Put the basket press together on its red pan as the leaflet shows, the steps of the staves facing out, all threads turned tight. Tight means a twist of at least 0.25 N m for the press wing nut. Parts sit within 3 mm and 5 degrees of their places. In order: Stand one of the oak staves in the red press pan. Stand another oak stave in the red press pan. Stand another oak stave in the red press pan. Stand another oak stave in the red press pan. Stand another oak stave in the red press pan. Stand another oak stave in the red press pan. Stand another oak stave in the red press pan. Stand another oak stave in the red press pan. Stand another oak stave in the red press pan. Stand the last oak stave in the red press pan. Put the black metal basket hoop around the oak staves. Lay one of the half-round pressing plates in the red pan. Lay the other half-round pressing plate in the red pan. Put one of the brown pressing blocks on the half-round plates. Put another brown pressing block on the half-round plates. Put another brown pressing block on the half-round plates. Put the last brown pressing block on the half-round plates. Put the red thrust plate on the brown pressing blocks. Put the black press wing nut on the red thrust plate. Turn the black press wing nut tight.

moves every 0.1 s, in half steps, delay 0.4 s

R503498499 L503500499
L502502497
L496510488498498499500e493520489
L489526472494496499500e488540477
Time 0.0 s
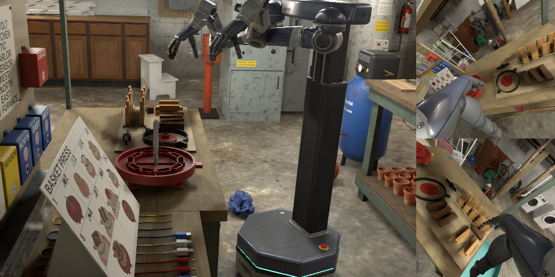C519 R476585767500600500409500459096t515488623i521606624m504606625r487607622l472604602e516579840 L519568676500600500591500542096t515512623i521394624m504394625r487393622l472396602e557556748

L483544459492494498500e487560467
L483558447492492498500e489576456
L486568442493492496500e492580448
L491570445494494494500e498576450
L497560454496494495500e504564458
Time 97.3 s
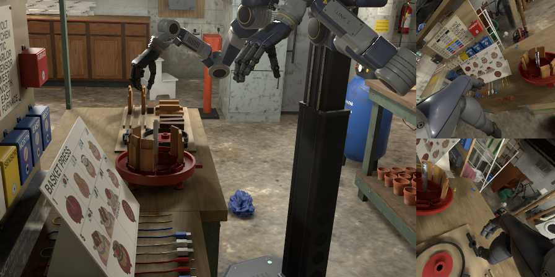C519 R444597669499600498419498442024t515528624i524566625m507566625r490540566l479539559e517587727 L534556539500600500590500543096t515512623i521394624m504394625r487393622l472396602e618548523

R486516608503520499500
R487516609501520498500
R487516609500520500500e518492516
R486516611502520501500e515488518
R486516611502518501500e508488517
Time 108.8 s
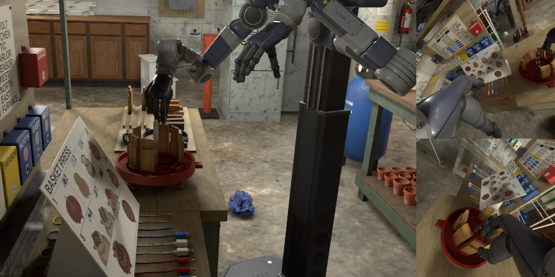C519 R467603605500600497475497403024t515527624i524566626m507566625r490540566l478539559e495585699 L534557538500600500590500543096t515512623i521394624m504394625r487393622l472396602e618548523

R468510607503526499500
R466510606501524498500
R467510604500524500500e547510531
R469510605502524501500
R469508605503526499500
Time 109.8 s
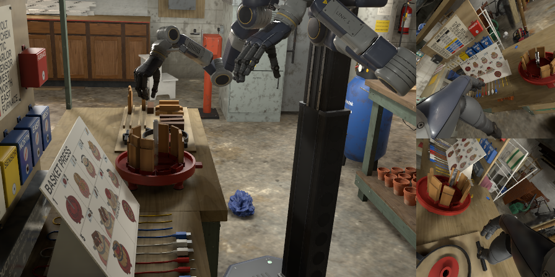C519 R448603660499600498434498425024t515527624i524566626m507566625r490540566l478539560e519592719 L534556539500600500590500543096t515512623i521394624m504394625r487393622l472396602e618548523

R467508604500524500500e507492519
R467508604500524500500e505490519
R469510605502526501500e500488519
R469508605502526501500e498484520
R469508605500526500500e492482521
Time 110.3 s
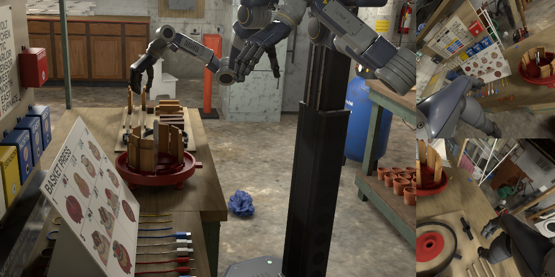C519 R439605689500600499418499442024t515527624i524566626m507566625r490540566l478539560e524591724 L534556539500600500590500543096t515512623i521394624m504394625r487393622l472396602e618548523

R467508604502526501500e488480521
R467508604503524499500e485478521
R470508603503524499500e482474522
R470508603502526501500e480472521
R468512602502526501500
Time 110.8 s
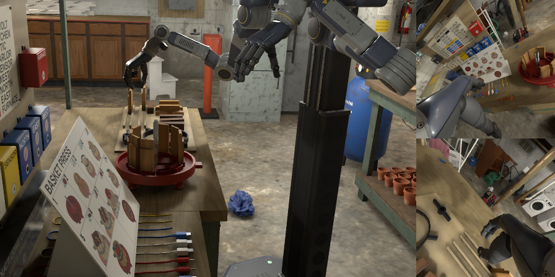C519 R429608717500600499407499464024t515527624i524566626m507566625r490540566l478539560e522587730 L534556539500600500590500543096t515512623i521394624m504394625r487393622l472396602e618548523

R472518588500522500500
R482530561500516500500
R491530534502508501500
R499516513
hold
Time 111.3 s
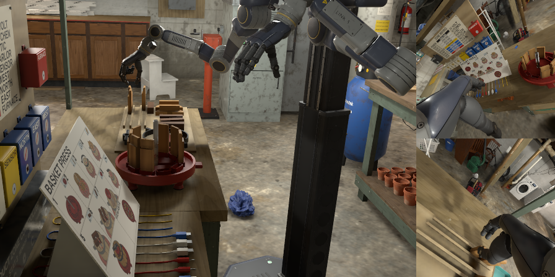C519 R419611745501600499401501486024t515527624i524566626m507566625r490540566l478539560e516579735 L534556539500600500590500543096t515512623i521394624m504394625r487393622l472396602e618548523

hold
hold
hold
hold
R500498496
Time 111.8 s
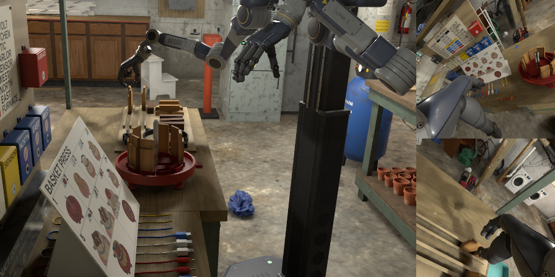C519 R417616752501600500400501491024t515527624i524566626m507566625r490540566l478539560e515579735 L533556539500600500590500543096t515512623i521394624m504394625r487393622l472396602e618548523

hold
hold
hold
R504514498t500506500i500495500m500495500
R504528498
R504532498i500494500m500495500
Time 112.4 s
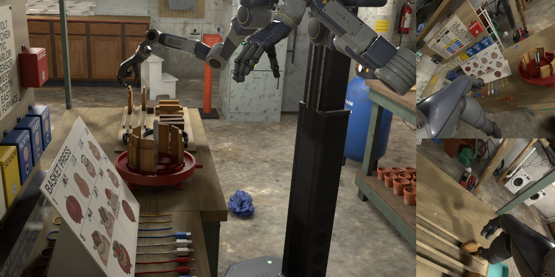C519 R417616751500600500400500491024t515527624i524566626m507566625r490540566l478539560e515579734 L533556539500600500590500543096t515512623i521394624m504394625r487393622l472396602e618548523

R501526498t500505500i500494500m500494500
R503516499t500505500i500494500m500495500
R503504499t500505500i500494500m500494500
Rt500500499i500494500m500499500
Rt501507498i499497499m499497499
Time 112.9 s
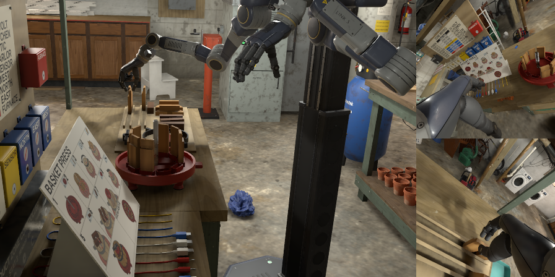C519 R417622751501600500400501491013t515533625i524561626m507561625r490540566l478539560e515581733 L533556539500600500590500543096t515512623i521394624m504394625r487393622l472396602e618548523

Rt502514495i499495497m499495497r500500497l501500498
Rt502519494i498494497m499493496
Rt502517494i498493497r500500497l501500497
R503494499i498492497m500492496r500500497
R504470498r500500497l500500498
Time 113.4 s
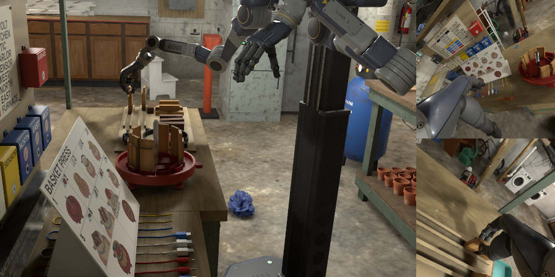C519 R417623751500600500400500491007t514534625i524555626m506557626r490540566l478539559e516581732 L534556539500600500590500543096t515512623i521394624m504394625r487393622l472396602e618548523

R505446489502498501500r500500497l500500498
R514440457503488499500e510496511
R525448424501478498500r500500497l500501498e514504504
R532458405502472497500e513512494
R533468399502470497500r500501498l500501498e509514489
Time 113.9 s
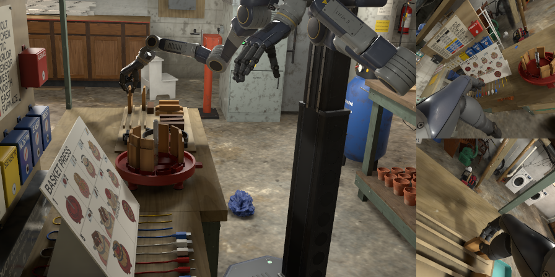C519 R417619750500600500400500491005t515537624i524556626m507557625r490540561l479539556e516580733 L533556539500600500590500543096t515512623i521394624m504394625r487393622l472396602e618548523

R533474396500470496500e506512490
R533476396500472496500e499510490
R533476396502470497500r499501499l500501498e495506490
R533474396502470497500e490504489
R533474396502470497500e485500491
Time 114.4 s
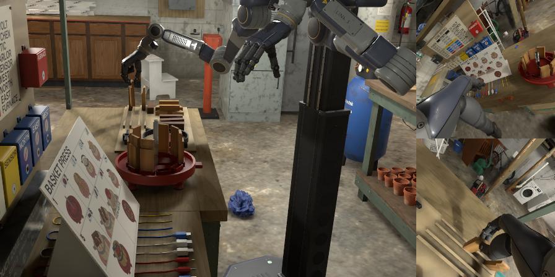C519 R424607728501600503405502469005t515537624i524556626m507557625r491540558l479541553e519583732 L534556539500600500590500543096t515512623i521394624m504394625r487393622l472396602e618548523

R532476398502470497500r500501499e479498492
R532476398502470497500e473496491
R533474399504472498500e470492489
R533474399504472498500e463490487
R533474399504470498500e458486484
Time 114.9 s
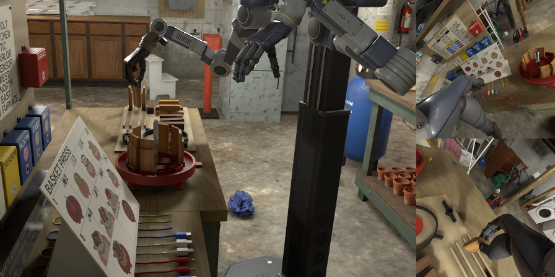C519 R433601700503600507417506445005t515537624i524556626m507557625r490542557l478542551e517584729 L534556539500600500590500543096t515512623i521394624m504394625r487393622l472396602e618548523

R533474399503470499500e453484481
R532474398503472499500e448480478
R532476398503472499500
R533474399503470499500
R533474399503470499500
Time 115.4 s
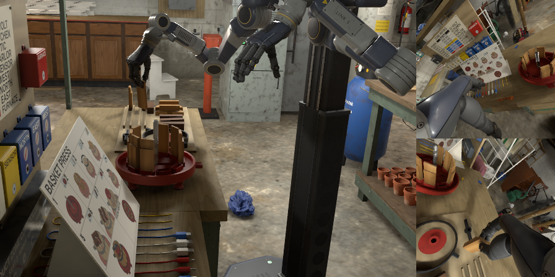C519 R442594672502599512436510424005t515537624i524556626m507557625r490542556l478542551e507581725 L534556539500600500590500543096t515512623i521394624m504394625r487393622l472396602e618548523

R532474400503472499500
R532476400503472499500e441464448
R533476399503472499500e442460441
R533474399502470501500
R532474400503470502500
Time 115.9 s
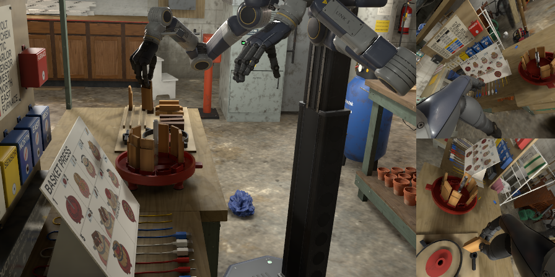C519 R451588644499599515459514410005t515537624i524556626m507557625r490542556l478542551e491575714 L534556539500600500590500543096t515512623i521394624m504394625r487393622l472396602e618548523

R532474400503472502500
R533474399502472501500
R535474400502470501500e474456412
R534474401503470502500e481452411
R531476402503472502500e489454409
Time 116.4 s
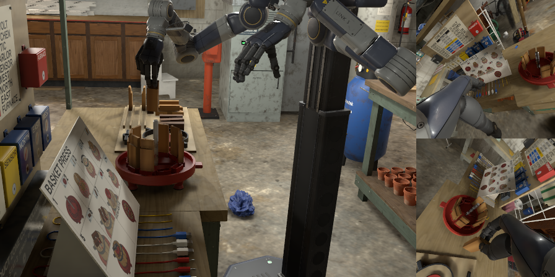C519 R460581616494598519485518403005t515537624i524556626m507557625r490542556l478542551e477564694 L534556539500600500590500543096t515512623i521394624m504394625r487393622l472396602e618548523

R532476400501472503500
R534476401501470503500
R533482403502472504500
R530508408502474504500
R527540421501476503500
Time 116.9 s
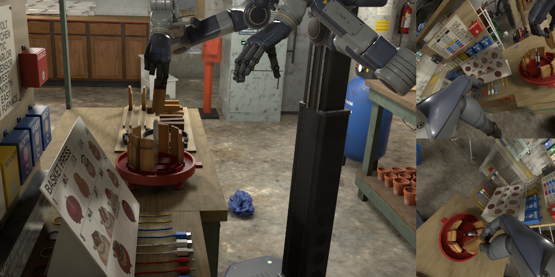C519 R468574588488597520512521403005t515537624i524556626m507557625r490542556l478542551e474551669 L534557538500600500590500543096t515512623i521394624m504394625r487393622l472396602e618548523

R518574450499484502500e524520461
R508598479499492502500e516540493
R499610497e512550507
R500606504
R501590505
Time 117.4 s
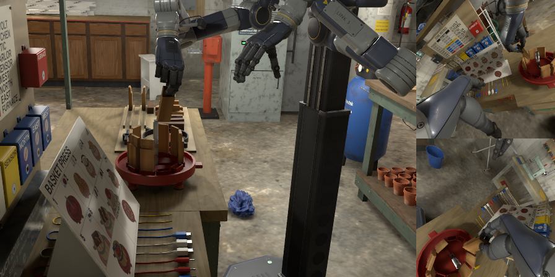C519 R477578563481596519535524409005t515537624i524556626m507557625r490542556l478542551e481547648 L534557538500600500590500543096t515512623i521394624m504394625r487393622l472396602e618548523

R502568504
R503538502
hold
hold
hold
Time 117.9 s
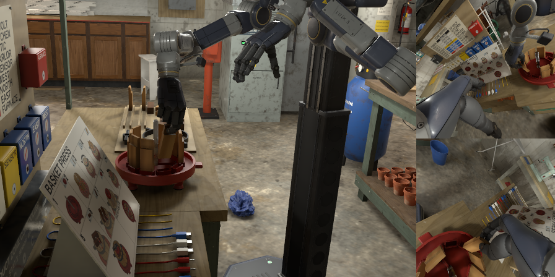C519 R477605561480596518536524410005t515537624i524556626m507557625r490542556l478542551e484560650 L534556539500600500590500543096t515512623i521394624m504394625r487393622l472396602e618548523

hold
hold
R501498505
hold
R501498505
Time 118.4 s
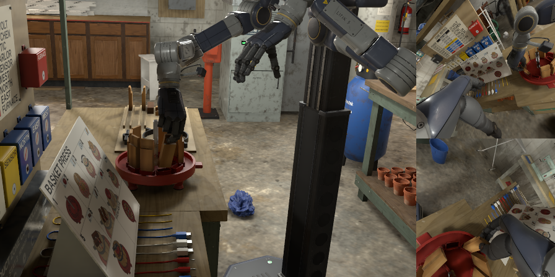C519 R477608561480596518536524410005t515537624i524556626m507557625r490542556l478542551e484560650 L534556538500600500590500543096t515512623i521394624m504394625r487393622l472396602e618548523

hold
hold
hold
R498502503497500501500
R497506505
R497506505
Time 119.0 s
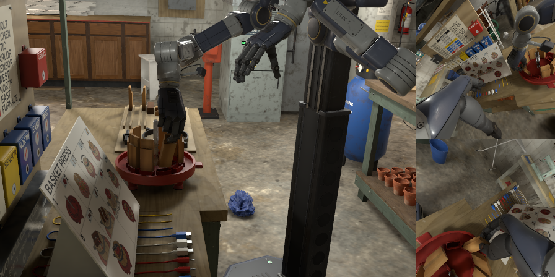C519 R477608562480596518536524410005t515537624i524556626m507557625r490542556l478542551e484561651 L534556538500600500590500543096t515512623i521394624m504394625r487393622l472396602e618548523

R501504503499500502500
R506504501
R510504499
R506502501498500499500
R498500508494500494500t501515495r500501500
R493498512492500493500
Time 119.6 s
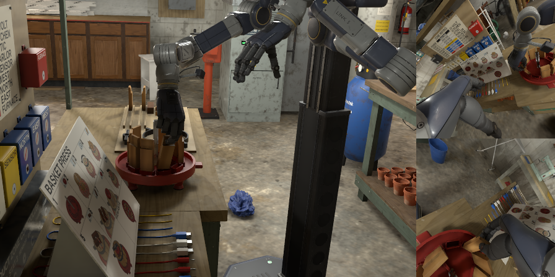C519 R477609562480596516536523410005t515537624i524556626m507557625r490542556l478542551e484562652 L534556538500600500590500543096t515512623i521394624m504394625r487393622l472396602e618548523

R492500514492500493500
R493500512492500490500
R493502512492498490500
R491502511492500493500
R491502511492500493500
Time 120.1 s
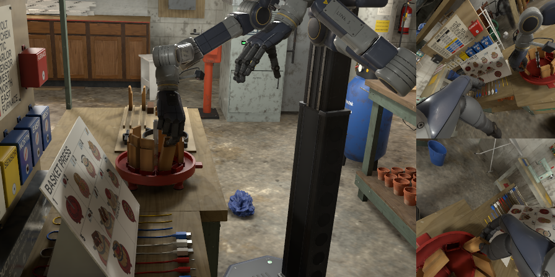C519 R477610562483598513537518409005t515536624i524556626m507557625r490543556l478542551e484564655 L534556538500600500590500543096t515512623i521394624m504394625r487393622l472396602e618548523

R493502512492498490500
R493502512492500490500
R494502510492500493500
R494504510494500494500
R494508510494500494500
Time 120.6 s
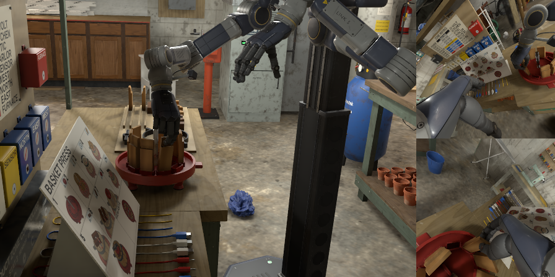C519 R474611564491599506539509408005t515536624i524556626m507557625r490543556l478542551e484568659 L534556538500600500590500543096t515512623i521394624m504394625r487393622l472396602e618548523

R495508509494500494500
R495506509494500494500
R496502507495500497500
R500500504
hold
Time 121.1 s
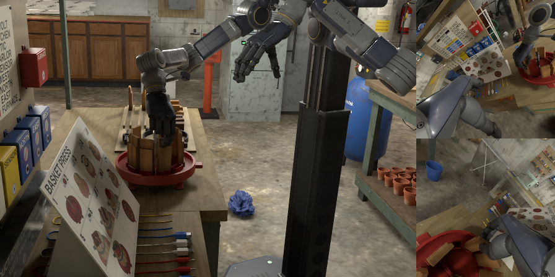C519 R472613566498600500539500408005t515536624i524556626m507557625r490543556l478542551e485571662 L534556538500600500590500543096t515512623i521394624m504394625r487393622l472396602e618548523

hold
Rt501508498i499496499m499496499
Rt501500500i500499500m500499500
Rt500499500i500502500m500501500
Rt500497500i500503500m500503500
Rt500497500i500504500m500504500
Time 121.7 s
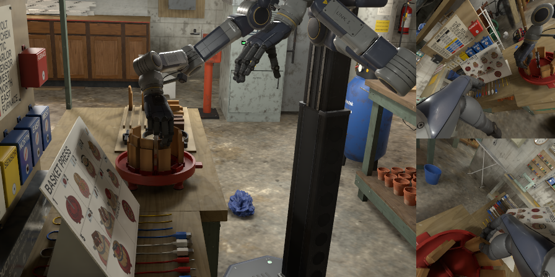C519 R472614567500600497539497408005t515536624i524556626m507557625r490543556l478542551e485571663 L534556538500600500590500543096t515512623i521394624m504394625r487393622l472396602e618548523

Rt500493500i500508500m500508500r500499502l500499501
Rr500500504l501498505
Rr500499504l500499504
Rr500497504l501498504
Rr500498504l500499504
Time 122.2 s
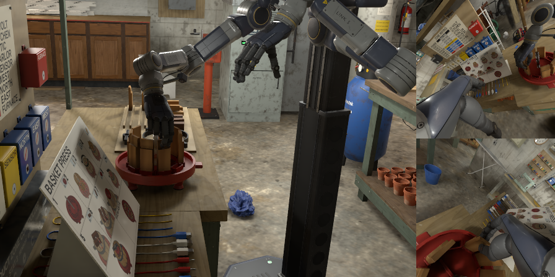C519 R472614567500600497539497408013t515532625i524560626m507560626r490543556l478542551e485571663 L534556538500600500590500543096t515512623i521394624m504394625r487393622l472396602e618548523

Rr500498504l501499504
Rr500500502
Rr500500502
Rl500500501
R501482505r500500502e490488501
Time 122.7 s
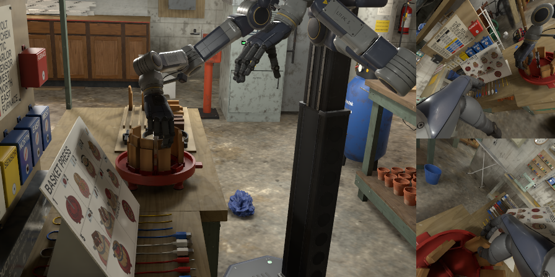C519 R472614567500600497539497408024t515527625i524566626m507566626r490540563l479539557e485571663 L534556538500600500590500543096t515512623i521394624m504394625r487393622l472396602e618548523

R500450507
R498422515500504500500
R498406527500508500500
R493408547500512500500
R489420568501516498500
